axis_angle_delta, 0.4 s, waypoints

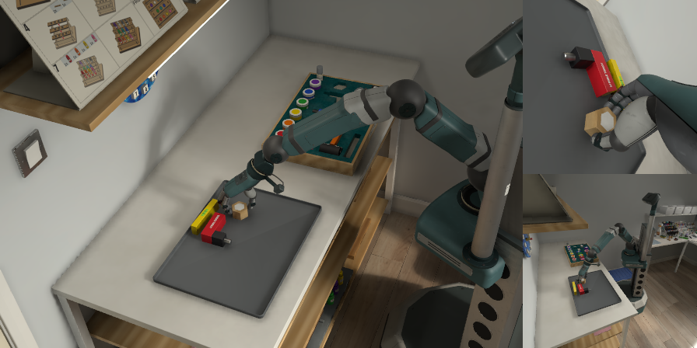R 510 511 33, 12 -7 -99, 52 85 0, 43, tips 15 18 124, 21 76 125, 4 76 125. Base. Camera -615 1258 1338, 60 -45 -66, -63 -77 -6

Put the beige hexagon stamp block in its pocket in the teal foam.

position: 0.0 0.1 0.0; rotation: -0.44 -0.40 0.81 2.0; gripper: 2.6; thumb: 0.0 0.7 -0.1; index: 0.0 -0.4 -0.1; middle: 0.0 -0.3 -0.1
base: 0.0 0.0 0.0
